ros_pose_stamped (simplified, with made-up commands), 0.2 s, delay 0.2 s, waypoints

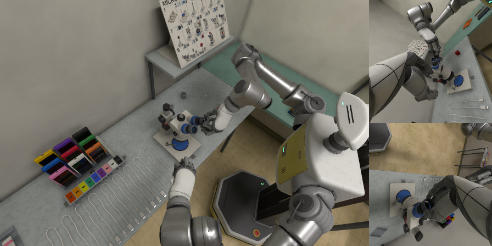R 524 21 334, 67 -27 -70, -18 85 -49, 31, tips 15 28 134, 26 75 135, 6 75 135, -11 47 60. L 547 279 339, 37 -40 -84, 6 91 -41, 48, tips 13 -19 134, 25 -83 135, 7 -83 135, -11 -44 71. Base. Camera 501 491 995, 13 -54 -83, -94 -34 7
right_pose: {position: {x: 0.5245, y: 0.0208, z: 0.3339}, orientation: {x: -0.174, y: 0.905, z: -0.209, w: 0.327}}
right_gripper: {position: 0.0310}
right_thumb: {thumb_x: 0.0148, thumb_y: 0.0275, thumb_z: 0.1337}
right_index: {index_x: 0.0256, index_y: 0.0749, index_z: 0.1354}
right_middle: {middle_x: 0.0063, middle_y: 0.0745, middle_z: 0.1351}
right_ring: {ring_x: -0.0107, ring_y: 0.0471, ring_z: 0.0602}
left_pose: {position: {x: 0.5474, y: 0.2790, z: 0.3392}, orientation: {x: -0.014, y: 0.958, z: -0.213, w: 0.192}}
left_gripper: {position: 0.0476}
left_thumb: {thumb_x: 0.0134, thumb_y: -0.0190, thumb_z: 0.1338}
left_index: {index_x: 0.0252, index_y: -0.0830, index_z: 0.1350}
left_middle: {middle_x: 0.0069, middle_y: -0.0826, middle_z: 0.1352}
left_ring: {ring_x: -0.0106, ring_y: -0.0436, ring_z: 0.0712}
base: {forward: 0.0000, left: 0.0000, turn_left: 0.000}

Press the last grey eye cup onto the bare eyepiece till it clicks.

right_pose: {position: {x: 0.5281, y: 0.0176, z: 0.3283}, orientation: {x: -0.174, y: 0.905, z: -0.209, w: 0.327}}
right_gripper: {position: 0.0166}
right_thumb: {thumb_x: 0.0156, thumb_y: 0.0450, thumb_z: 0.1289}
right_index: {index_x: 0.0244, index_y: 0.0649, index_z: 0.1332}
right_middle: {middle_x: 0.0069, middle_y: 0.0666, middle_z: 0.1318}
right_ring: {ring_x: -0.0107, ring_y: 0.0464, ring_z: 0.0606}
left_pose: {position: {x: 0.5474, y: 0.2788, z: 0.3395}, orientation: {x: -0.017, y: 0.958, z: -0.212, w: 0.193}}
left_gripper: {position: 0.0483}
left_thumb: {thumb_x: 0.0131, thumb_y: -0.0183, thumb_z: 0.1338}
left_middle: {middle_x: 0.0069, middle_y: -0.0818, middle_z: 0.1351}
left_ring: {ring_x: -0.0105, ring_y: -0.0437, ring_z: 0.0704}
base: {forward: -0.0001, left: -0.0004, turn_left: 0.000}
